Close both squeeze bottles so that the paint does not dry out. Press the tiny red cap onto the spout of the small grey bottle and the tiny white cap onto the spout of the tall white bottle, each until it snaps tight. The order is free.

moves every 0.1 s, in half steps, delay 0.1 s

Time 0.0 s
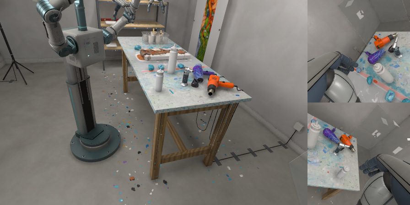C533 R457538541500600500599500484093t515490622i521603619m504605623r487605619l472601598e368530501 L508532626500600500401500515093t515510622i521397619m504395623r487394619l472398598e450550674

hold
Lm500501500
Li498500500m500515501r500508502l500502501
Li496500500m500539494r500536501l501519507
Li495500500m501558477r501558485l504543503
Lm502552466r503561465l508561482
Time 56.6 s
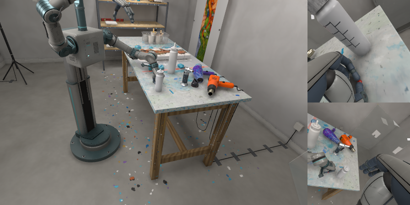C533 R457538541500600500599500484093t515490622i521603619m504605623r487605619l472601598e367530501 L517654550500600500438500578000t518464603i520445603m506467578r492471571l484470562e466625646

L500500500m500500496r500501496l500499499
L500498500
L502496499
L502494499
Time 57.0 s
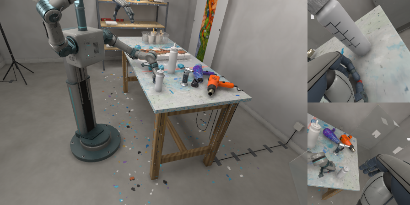C533 R457538540500600500599500484093t515490622i521603619m504605623r487605619l472601598e367530501 L517654550500600500438500578000t518464604i520445603m507468574r492472568l483469560e466625646

L499490498
L497486499
L499476503
L502462508
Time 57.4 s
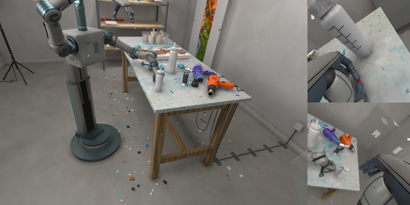C533 R457538540500600500599500484093t515490622i521603619m504605623r487605619l472601598e367530501 L517652550500600500438500578000t518464604i520445602m507467574r492472568l483469559e466624646

L505444513
L504424519500504500500
L505408520
L505404520499504503500
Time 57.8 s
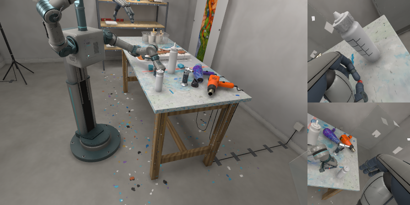C533 R457538540500600500599500484093t515490622i521603619m504605623r487605619l472601598e367530501 L517640553501600500438500579000t518464604i520445602m507467574r492472568l483469559e469619648

L505404513499506503500
L506406503
L506410483500504500500
L505424456500504500500
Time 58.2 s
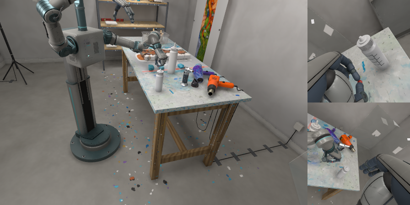C533 R457538541500600500599500484093t515490622i521603619m504605623r487605619l472601598e367530501 L519619556500600500441500581000t518464604i520445602m507467574r492472568l483469559e473609647

L503442432500504500500
L502464414
L504484413
L503494423500500500500
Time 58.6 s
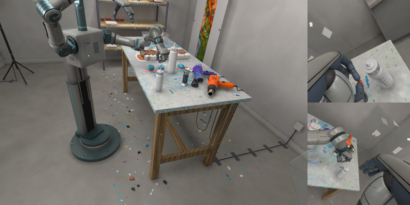C533 R457538541500600500599500484093t515490622i521603619m504605623r487605619l472601598e367530501 L520606542499600500443500582000t518464604i520445602m507467574r492472568l483469559e477600632

L502502442t499498498i500504499m500500499r500499498l501500500
L502508462
L501512481
hold
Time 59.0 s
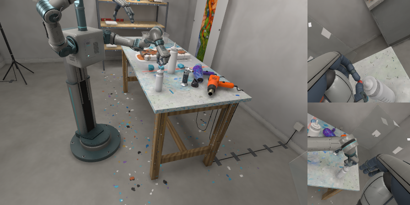C533 R457538540500600500599500484093t515490622i521603619m504605623r487605619l472601598e367530501 L520605529499600500443499582000t518464604i520445603m507467573r492471567l483469559e476597620

Lt500498497r500500497
hold
hold
L503508496
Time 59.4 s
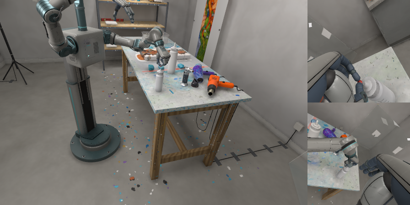C533 R457538541500600500599500484093t515490622i521603619m504605623r487605619l472601598e367530501 L520606528500600500443500582000t518464604i519445604m507467573r492471566l483469558e476598619

L503516494
L503516496
L502512499
L500510500
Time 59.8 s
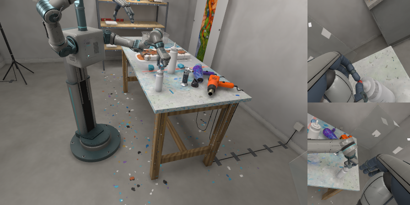C533 R457538540500600500599500484093t515490622i521603619m504605623r487605619l472601598e367530501 L521609527499600500443500582000t518464604i519445604m507467573r492471566l483469558e476599619

L500510500
L500512500
L500514500
L502520499
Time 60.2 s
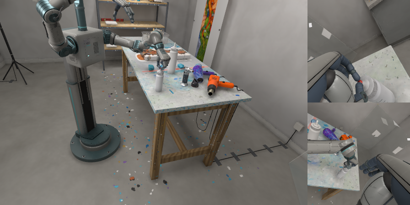C533 R457538541500600500599500484093t515490622i521603619m504605623r487605619l472601598e367530501 L521610527500600499443500582000t518464603i519445603m507467573r492471566l483469558e476600619

L502524499
L502526499
L503528498
Lt499499500r499499498
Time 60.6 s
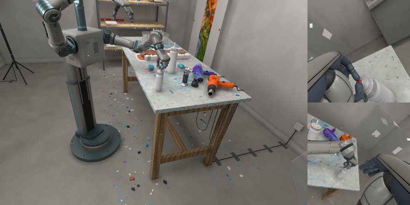C533 R456538541500600500599500484093t515490622i521603619m504605623r487605619l472601598e367530501 L520611528500600499443501582000t518463602i519444603m507467573r492471566l483469558e476601620

L503526498
L502514499
L502504499
L502502499
hold
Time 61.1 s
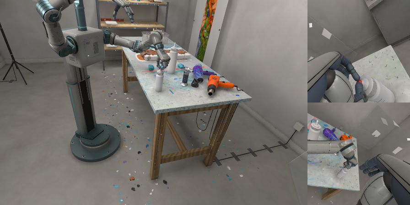C533 R457538541500600500599500484093t515490622i521603619m504605623r487605619l472601598e367530501 L521611528500600499443501582000t518464603i519445603m507467573r492471566l483469558e476601620

hold
hold
Lt501498499i501503498
Lt500499499i500501499r500500499l500500501
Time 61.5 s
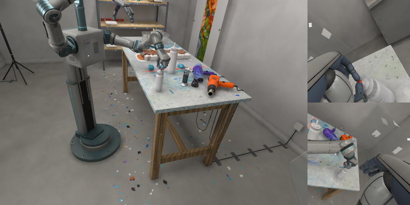C533 R457538541500600500599500484093t515490622i521603619m504605623r487605619l472601598e367530501 L521611528500600500443500582000t518464603i519445604m507467573r492471566l483469558e476601620

Lt500501500i500499500r501500500l501500500
Lt499504501i499497501r499500500l501500500
Lt499506501i499495501r499500500l501500500
Lt499511500i497484502m500500505r499500503l499500502
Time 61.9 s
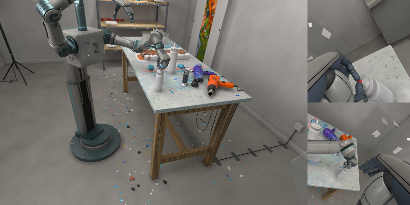C533 R457538541500600500599500484093t515490622i521603619m504605623r487605619l472601598e367530501 L521611528500600500443500582000t518464603i519444603m507467573r493471566l483469558e476601620

Lt500507500i498485502m500500507l499499509
Li499492501m500497510r500500503l499499507
Li500499500r500499503l500500504
Li500502500m500497507r500499503l500499502
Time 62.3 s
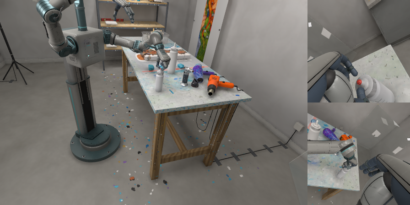C533 R457538541500600500599500484093t515490622i521603619m504605623r487605619l472601598e367530501 L521611528500600500443500582010t517474604i517430605m507467578r492471570l482469563e476601620

L500498500m500499503r500499503l500499502
L500490500m500499503r500499503l500499502
L500482500r500499503l500499502e500494491
L498470501r500499504l501500504
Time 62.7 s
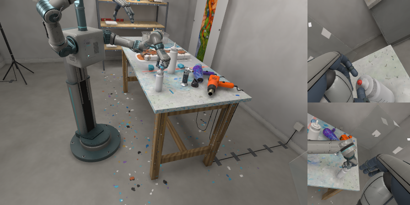C533 R457538540500600500599500484093t515490622i521603619m504605623r487605619l472601598e367530501 L521611528500600500443500582011t517474604i517431606m507464586r492469574l481468566e476600619

L496462505l501500504
L487444521
L476430539
L466434554
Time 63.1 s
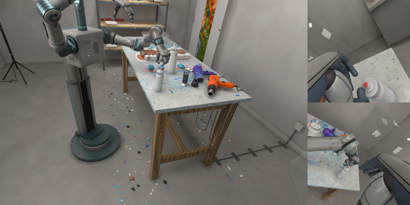C533 R457538540500600500599500484093t515490622i521603619m504605623r487605619l472601598e367530501 L519602529500600500443500582011t517474604i517431606m507464587r492468578l482468570e476596619

L459444562
L456450566
L456454566
L460460559
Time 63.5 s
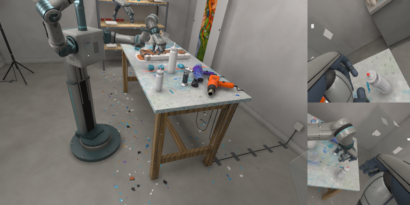C533 R457538541500600500599500484093t515490622i521603619m504605623r487605619l472601598e367530501 L511589542500600499443501582011t517474604i517431606m507464587r492468578l482468570e478592630

L466466549
L477476536
L486484524
L492492511
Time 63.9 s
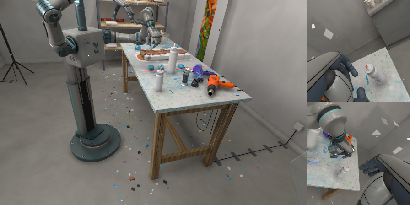C533 R457538541500600500599500484093t515490622i521603619m504605623r487605619l472601598e367530501 L504581553500600499443500582011t517474604i517431606m507464587r492468578l482468570e477589639

hold
hold
hold
hold
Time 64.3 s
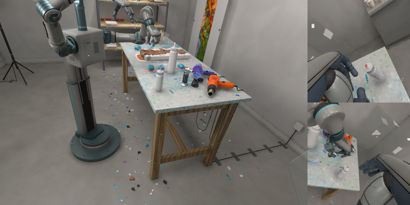C533 R457538540500600500599500484093t515490622i521603619m504605623r487605619l472601598e367530501 L503580554499600500443500582011t517474604i517431606m507464587r492468578l482468570e477588640

hold
hold
hold
hold
